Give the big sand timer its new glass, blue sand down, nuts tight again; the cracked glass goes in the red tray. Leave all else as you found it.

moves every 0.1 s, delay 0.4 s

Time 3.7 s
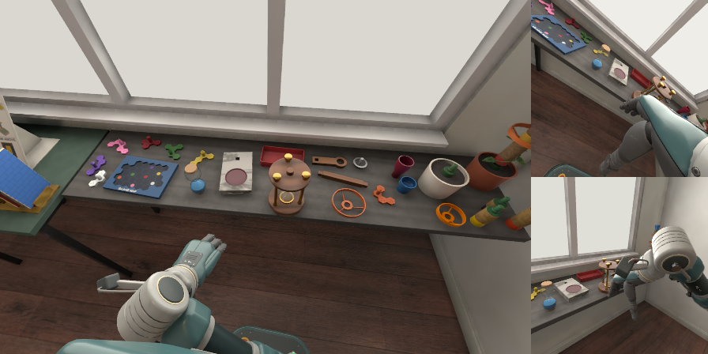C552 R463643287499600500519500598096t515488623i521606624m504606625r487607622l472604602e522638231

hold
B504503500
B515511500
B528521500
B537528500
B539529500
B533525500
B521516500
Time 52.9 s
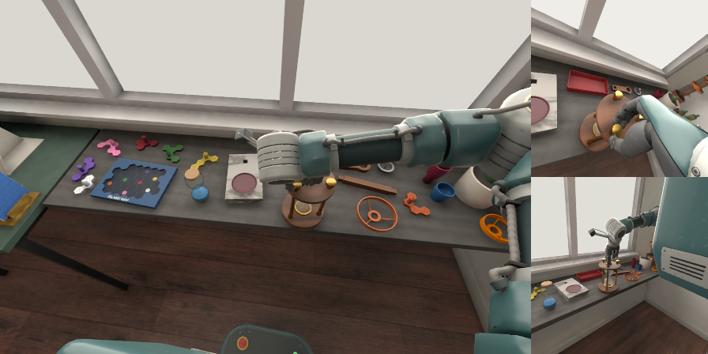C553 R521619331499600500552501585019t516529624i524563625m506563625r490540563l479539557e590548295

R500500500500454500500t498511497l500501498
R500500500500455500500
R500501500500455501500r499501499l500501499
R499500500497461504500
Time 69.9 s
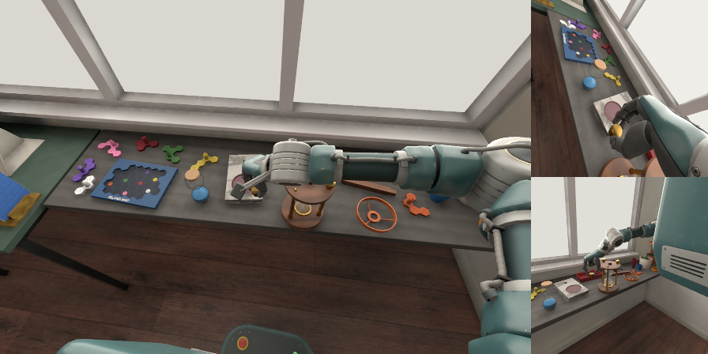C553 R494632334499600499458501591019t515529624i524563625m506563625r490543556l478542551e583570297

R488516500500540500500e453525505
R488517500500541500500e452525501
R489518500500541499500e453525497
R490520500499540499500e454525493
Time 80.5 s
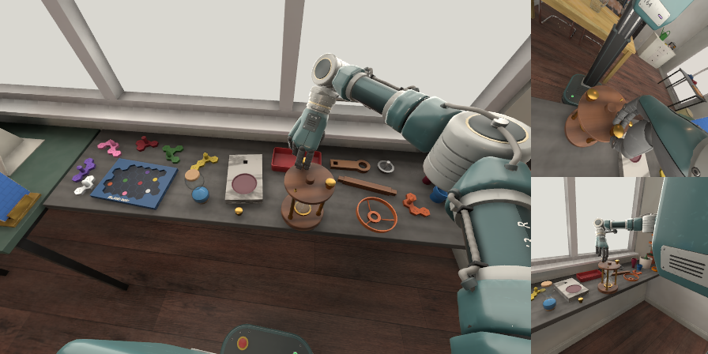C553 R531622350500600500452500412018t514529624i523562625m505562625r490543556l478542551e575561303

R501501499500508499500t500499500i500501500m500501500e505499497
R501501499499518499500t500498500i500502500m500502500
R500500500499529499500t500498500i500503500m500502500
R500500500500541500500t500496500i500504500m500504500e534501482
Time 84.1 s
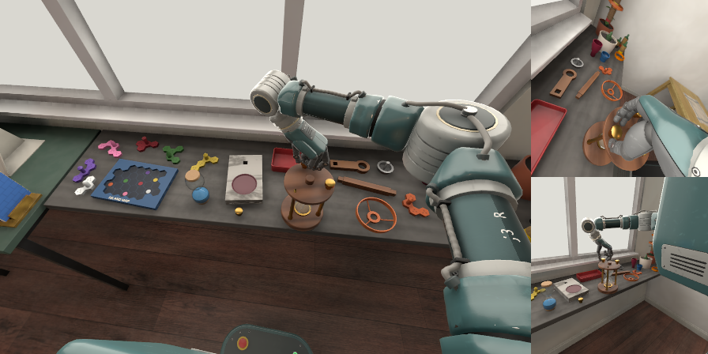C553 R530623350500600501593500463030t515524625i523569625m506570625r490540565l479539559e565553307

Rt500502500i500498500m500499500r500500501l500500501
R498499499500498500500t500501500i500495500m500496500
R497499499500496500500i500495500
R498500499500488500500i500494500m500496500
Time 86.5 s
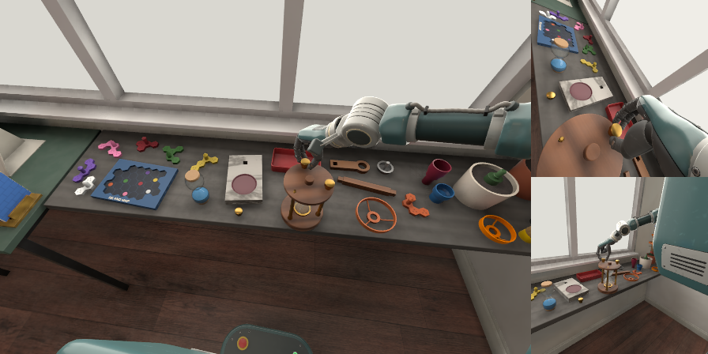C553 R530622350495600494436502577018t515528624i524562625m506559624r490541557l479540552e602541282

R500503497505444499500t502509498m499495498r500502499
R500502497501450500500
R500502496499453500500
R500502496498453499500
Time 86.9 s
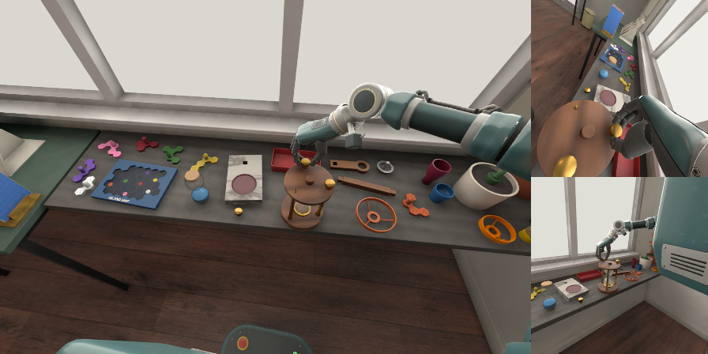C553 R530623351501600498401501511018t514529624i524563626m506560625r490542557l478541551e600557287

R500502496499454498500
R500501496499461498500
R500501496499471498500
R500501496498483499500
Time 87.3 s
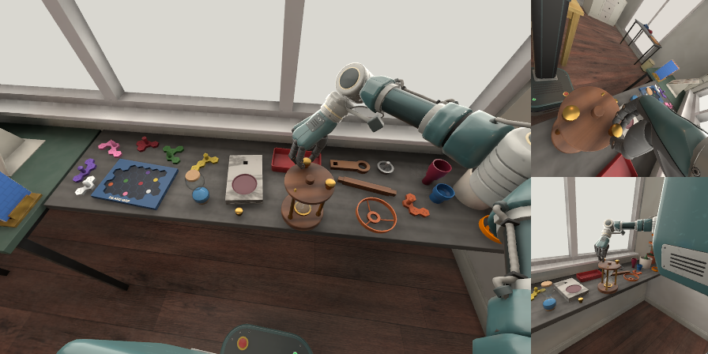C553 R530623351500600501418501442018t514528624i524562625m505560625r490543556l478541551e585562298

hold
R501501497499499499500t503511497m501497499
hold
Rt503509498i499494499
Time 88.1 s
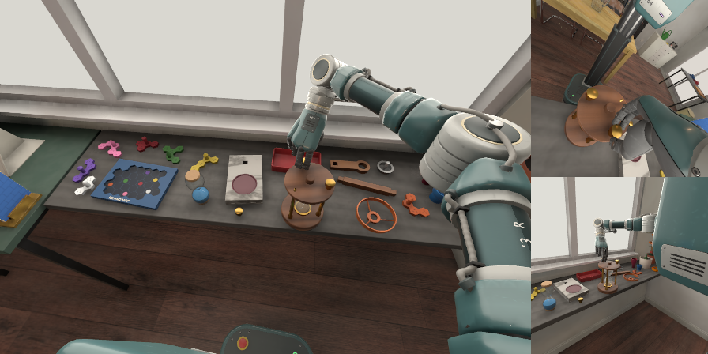C553 R530622351500600501452501412018t514527624i524561625m506559625r490543556l478541551e574562303

R500500498499516500500t500498500i500502500m500503500
R499500498499527500500t501496500i500505500m500506500e520500492
R499499498499539501500t501497500i500505500m500509500r500500503l501498503
R499498499499549501500t501500500i500504500m501507501r500499504l500498505
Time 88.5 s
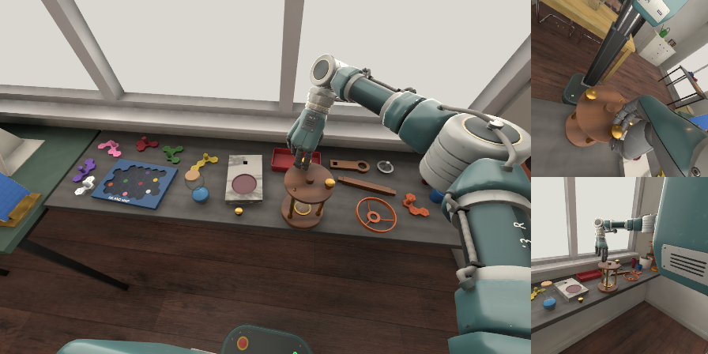C553 R530623351501600500447501415022t513525625i524563625m505560625r490543556l478541551e575563303

R499498499499553501500m501503501r500498507l500499504e542499472
R499498499500554501500r500499504l500500502
R498498499500551501500r500500503l501500502
R498498499500546501500r500500502e524481479
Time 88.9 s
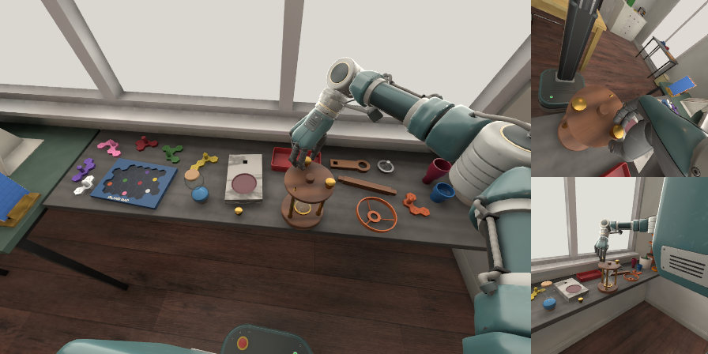C553 R530622351501600499411501455031t514522625i524568625m506569625r490543559l479540554e588562295

R498499500500541501500r500500502l500500502
R499499499500536501500l500500502
R499499499500532501500r500499501e504476494
R499499499500530500500r500499501
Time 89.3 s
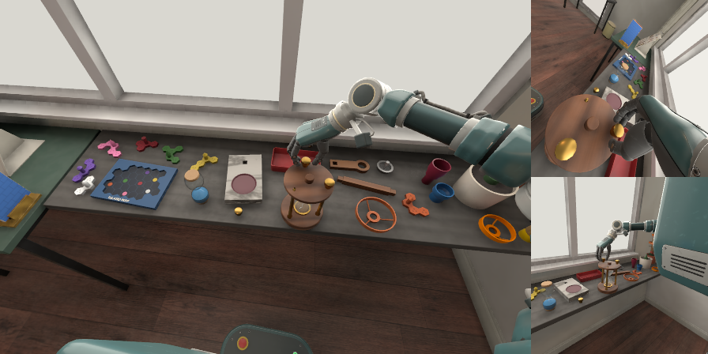C553 R530622351501600499404501528031t515524625i524569625m506569625r490542563l479539557e602557284

R498499498500529500500l501500501e496477501
R498500498500530501500
R498500499500530501500r500500501
R499500499499532500500
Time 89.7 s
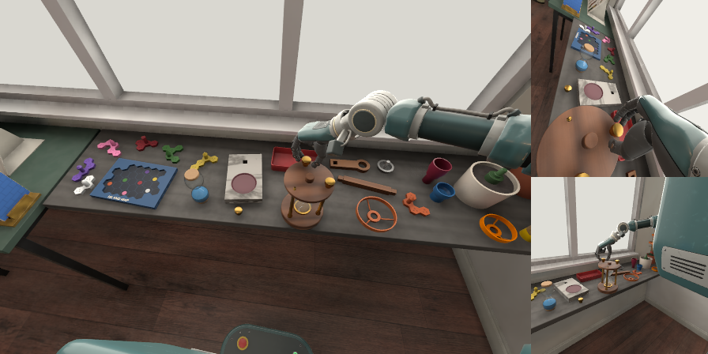C553 R530621351500600499429501571031t515524625i524569625m506569625r490541565l478539559e604546281

R499499500499539500500
R498500500500547500500
R498500499500552500500e473504525
R498500499500554500500
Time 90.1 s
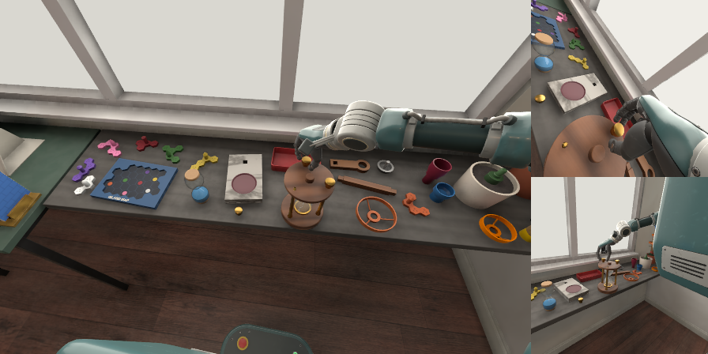C553 R530621351499600499468501595031t515524625i524569625m506569625r490541566l479539560e603544283

R498499499500555500500e463507528
R499500498499555500500
R499499498499555500500e460510523
R498500498499555500500e459502520
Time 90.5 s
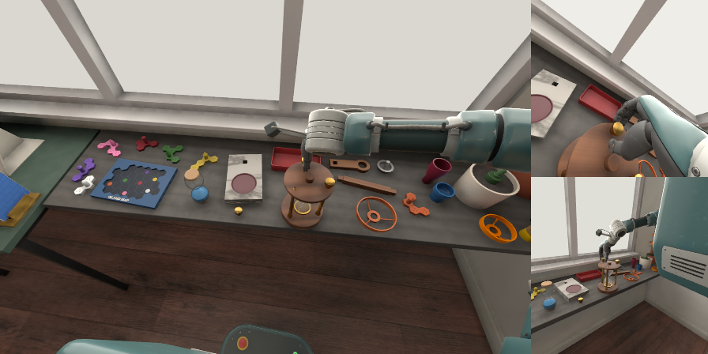C553 R530621351498600500541500591031t515524625i524569625m506569625r490541566l479539560e592547293

R498499498499555500500e458491517
R498499498499554500500
R498498499499544500500e474500508
R499500499499531501500t500501500e481493505
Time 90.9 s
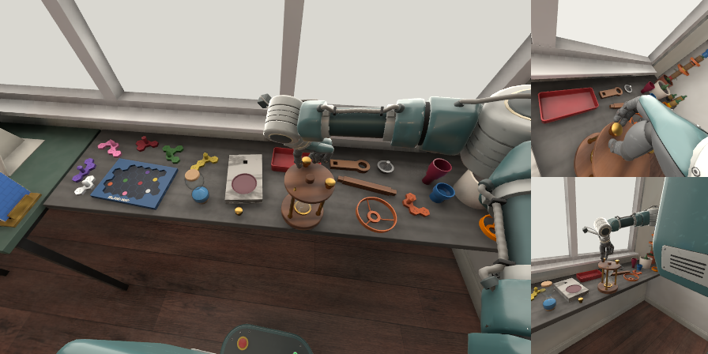C553 R530621351499600502595501533031t515524625i524569625m506569625r490541566l479539560e576550303

R499498499500517501500
R499500498500506500500
R499500499
hold
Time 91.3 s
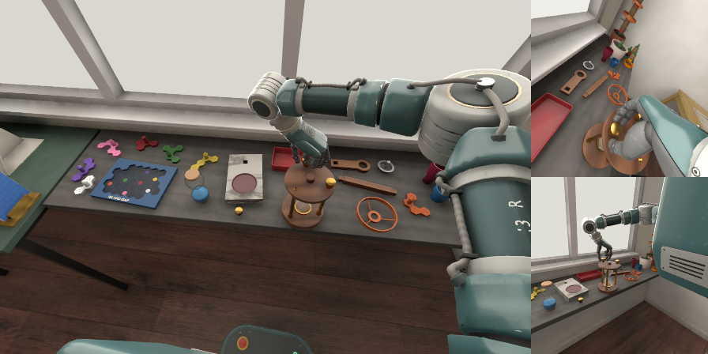C553 R531621351500600501595500468030t515524625i524569625m506569625r490541566l479539560e564548306

hold
hold
Rt500505500i500496500m500495500
R499500500500497500500t500506500i500495500
R500500501500492500500t500506500i500495500m500494500
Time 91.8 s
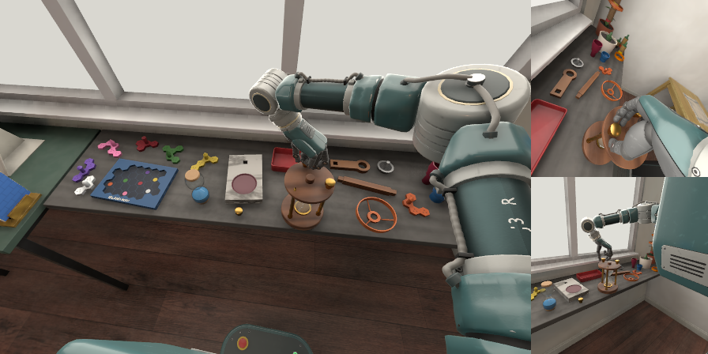C553 R530621351500600501593500463030t515525625i524569625m506569625r490541566l479539560e563548307

R500499500501483500500t500505500i499500500m500494500
R500499499501473499500t501500500m500494500
R500500499500463499500t501505498i500497499m500499499r500500499
R499501500500456499500t500511497i500494499m500498498r500500497l500500498
R499500500501454500500t499509497i500496499m500499498
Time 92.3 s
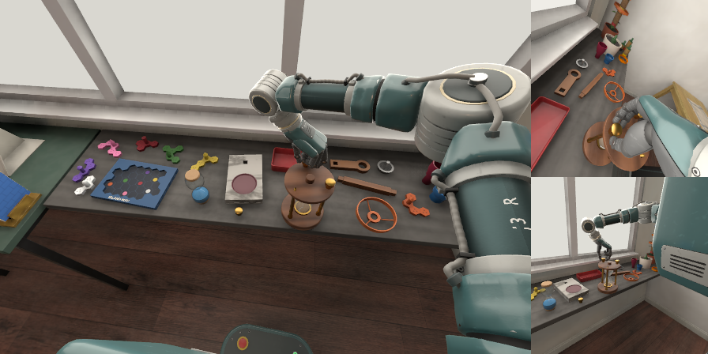C553 R531621351500600501597501476020t515529625i524566626m506563626r490541566l479539560e565547306

R500500500501454500500t500509497i499496499m500497498r500500497l500500497
R500500500500454499500t501509498r500500497
R499500500500455499500m500497499r500500497l501500498
R499500500500455500500t501510498r500500497l501501498
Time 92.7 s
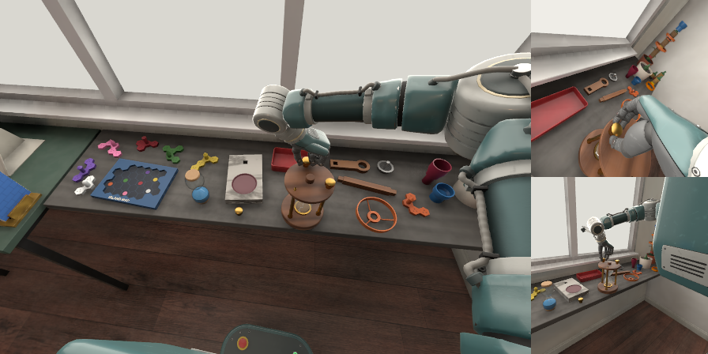C553 R531621351499600501593501537019t515530624i524565625m506563625r490541564l479539558e574542303

R499500500500454500500t501511497i500495499m500496499r500500497l501501498
R499500500501454499500t501510498m500497499l500500498
R498500500501454500500t501511497i499495499m500496499r500501497l500500498
R498500500500454500500t501512497i499494499l500500498
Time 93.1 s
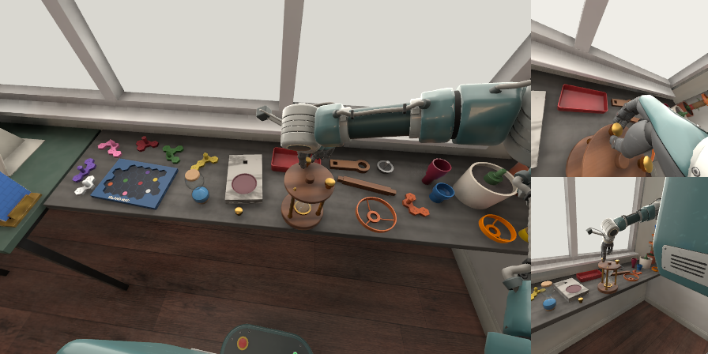C553 R531622351499600500548501588019t515530624i523565625m506562625r490540561l479540555e588540295

R498500499500454500500l500501498
R497500499499457502500i499494498r499501499
R495499499496466507500m500495498l500501499
R493499498494469508500
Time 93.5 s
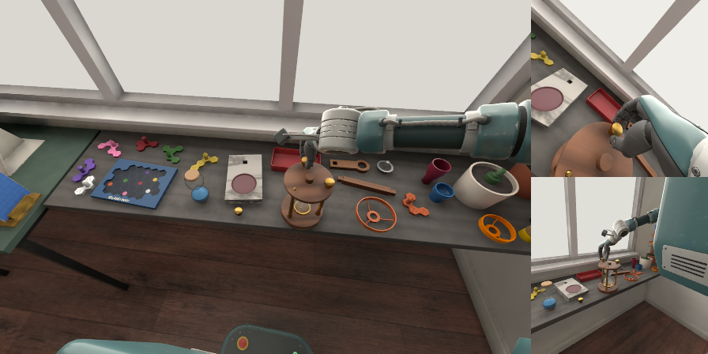C553 R530622351499600499481501598019t515530624i524565626m506562625r490541557l479540552e600540285

R495499496496460504500r500501499
R499501496503447498500
R501502497510437496500
R501503497509440498500
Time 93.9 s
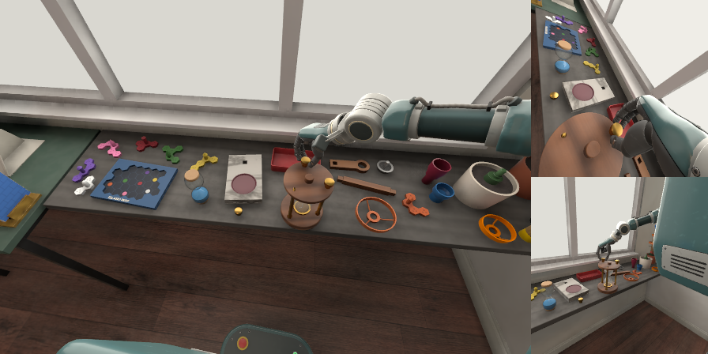C553 R529622351494599492433502574018t514530624i524565625m506563625r490542556l478541551e602542283

R501502497503448500500t500509497i499491498
R501502497500452499500
R501503497500452498500
R501502496500452498500
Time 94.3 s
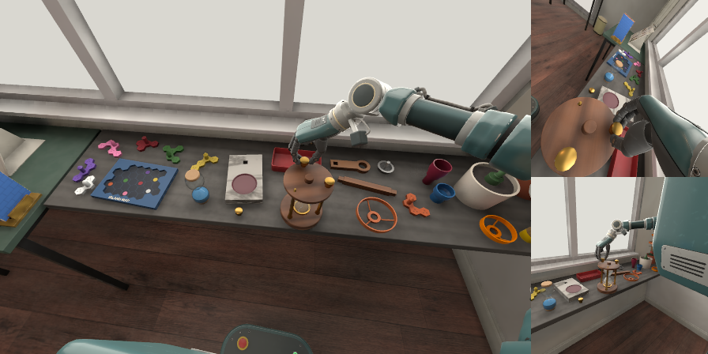C553 R530622351501600499400501501018t515532624i524566625m506564625r490543556l478541551e598558288

R501502496499456498500
R502501496499466497500t503511498i499494499
R502501496500477497500
R503501496500488498500t504512497
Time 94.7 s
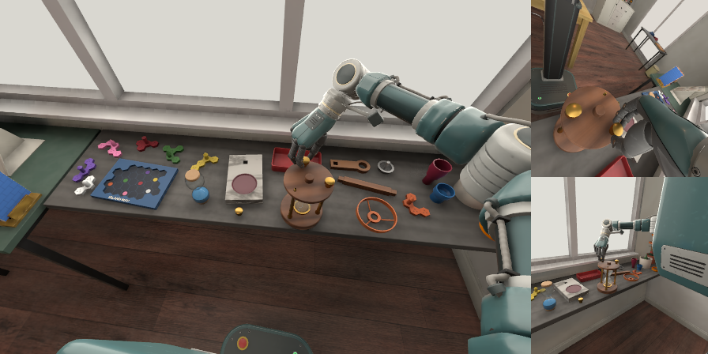C553 R530622351499600501424500435018t513531624i524564625m506563625r490543556l478541551e583562299

hold
hold
hold
R501502498499501498500t503507498i499497499m500497499
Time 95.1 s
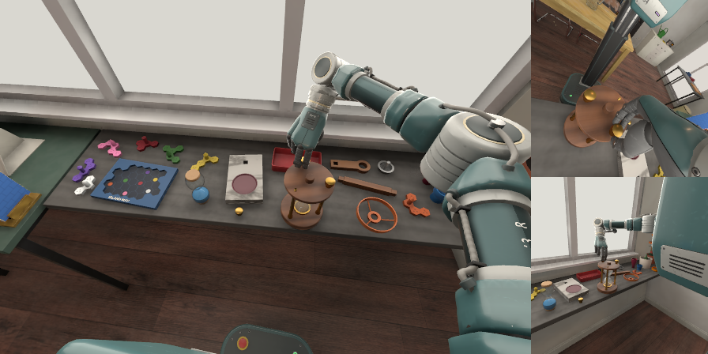C553 R530621351500600501452500413018t513529625i524563625m506562625r490543556l478541551e574562303

R501502498499502498500t500501500i500499500m500499500
R501502498500504499500t500499500i500501500m500501500
R502501498500508499500t500499500i500502500m500502500
R502500497499518499500t501499500i500503500m500503500e513500495
R502500498499529499500t501498500i500503500m500503500
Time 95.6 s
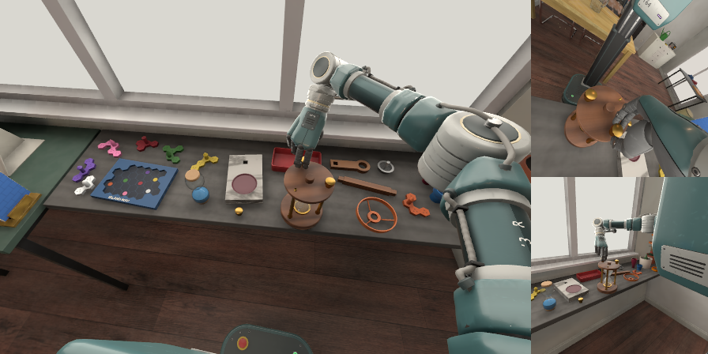C553 R530621351500600500451500413019t513529624i524563625m506562625r490543556l478541551e574562303

R502499499499541499500t502496500i500504500m500505500r500499502l500499501
R501499499499550500500t502497500m500504500r500499504l500499503e543500474
R500499499499554500500t502499500m500503500r500497505l501497504
R500498498500554500500r500499506l501499505
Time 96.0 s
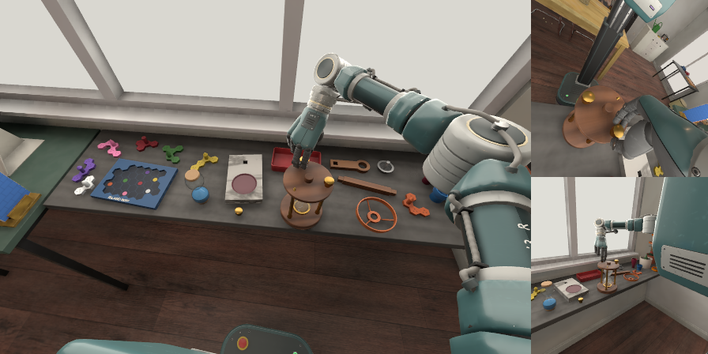C553 R530622351500600500435500424024t512527624i524566625m506565625r490543556l478541551e580562300

R499499498500550500500m500499500e533489472
R499499499500545501500r500501503l500500502e523478480
R499499500500541500500r500500502l500500502
R500499499500536500500r500500502
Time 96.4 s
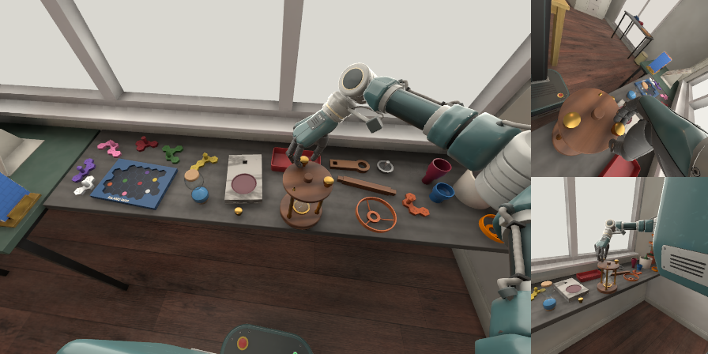C553 R530622351501600499401501488031t514524624i524569625m506571626r490540560l479539555e597561289

R499499499500532501500l500500502
R499500498500531501500e501485497
R499500498500532500500i499498500e502498498
R499500499500534500500
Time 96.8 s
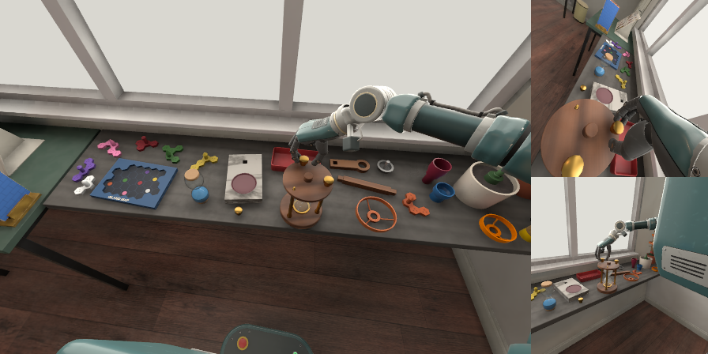C553 R530621351501600498414501551031t515524624i524570626m506570626r490541565l478539558e604551282

R500500500500535500500
R499500499500540500500
R499499499500547500500e484506517
R498500499500552501500i500498499
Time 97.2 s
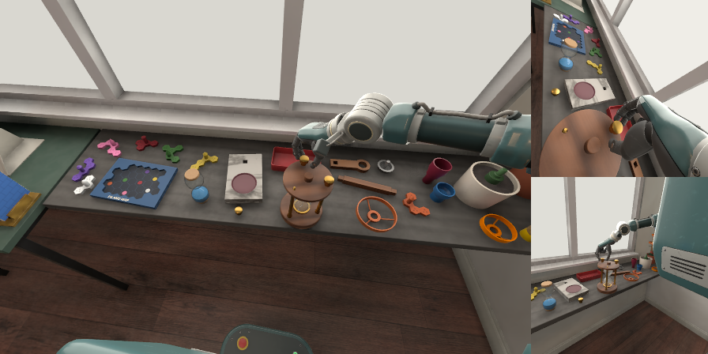C553 R530622351499600499447501585031t515524624i524570626m506570626r490541566l478539560e605549281

R498499499500554500500i500498499e468505528
R498500499499554500500i501500500
R498500499499554500500e458507528
R498500498499555500500i500501500
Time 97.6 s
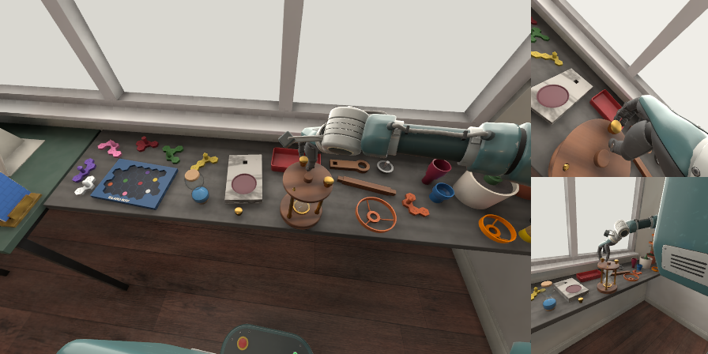C553 R530621351499600500508501600030t515524624i523569626m506570626r490541566l478539560e598551288

R498499498499555500500
R498500498499555500500
R498500498499555500500
R498500499499547501500
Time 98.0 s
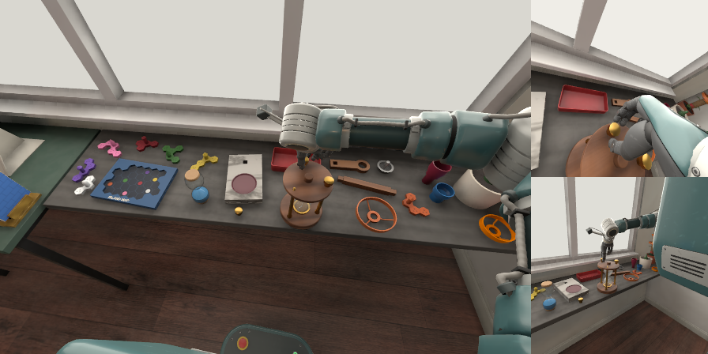C553 R531621351498600501578501563030t515524624i524569625m506570626r490541566l478539560e582555300

R498499499499534501500t502502500
R499499499500520500500
R499499499500508500500
Rt502503499
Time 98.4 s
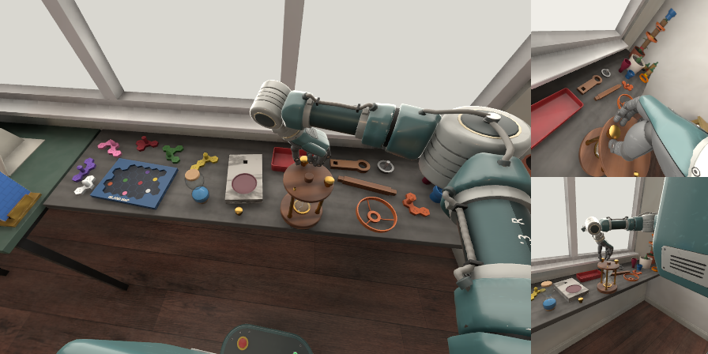C553 R531621351500600502599500487032t514523625i524569625m506570626r490541566l478539560e569560305

Rt503503499
Ri500501500m500499499
R498499500500499500500t501501500i500496501m500495500
R496499502500497500500i500496500
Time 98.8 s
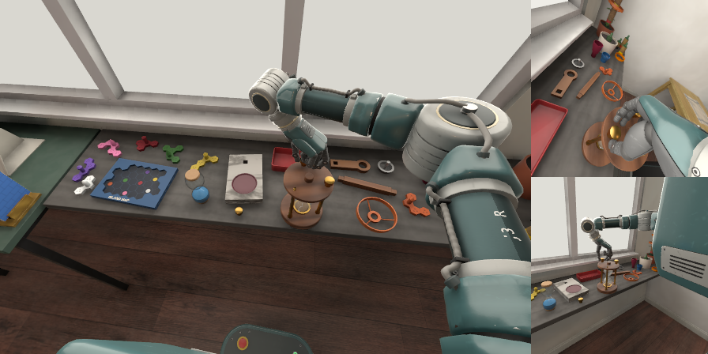C553 R531621351500600502593500463032t514523625i524569625m506570626r490541566l478539560e566558306

R496500502500490500500i500495500m500495500
R497500500500480500500i500494500m500495500
R499499499501469500500m500495500
R500499499501460500500i500499500m500495500
R499499499500455499500t500504499i500498499m500499499
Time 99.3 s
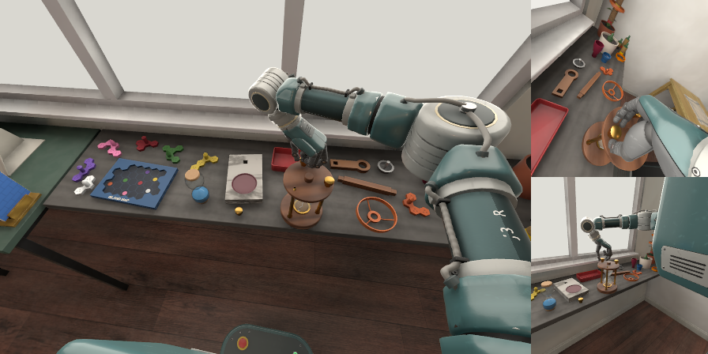C553 R530621352500600501594500467027t515524624i524566625m506565626r490541566l478539560e565558307

R499500499500454499500t501509498i499496498m500498498r500500498l501500498
R498499500500454500500t501512498i499494498m500497498r500500497
R499499500500454500500t500508499i499495499m500498499l501501497
R499500499501454500500t500508499i499494499m500497499r500500497
